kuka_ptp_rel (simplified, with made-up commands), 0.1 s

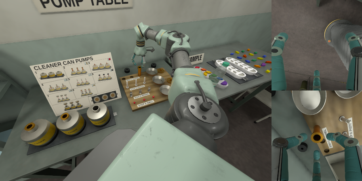R joints 93 65 -97 55 -120 106 38, 492 -616 116, 0 0 -100, -14 99 0, 54, tips 0 -35 146, 30 18 146, -31 17 146. L joints 98 84 -82 135 -122 125 -63, 301 382 188, 0 0 -100, 33 -95 0, 142, tips 0 82 147, 71 -41 147, -71 -41 147. Torso joints 446. Base. Head -50 48. Camera 75 -61 567, 43 -52 -74, -77 -64 0

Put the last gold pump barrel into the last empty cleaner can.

R: PTP_REL {A1 -1.09, A2 -0.11, A3 0.37, A4 -0.17, A5 0.47, A6 -1.05, A7 0.42}
R: GRIP(45.5)
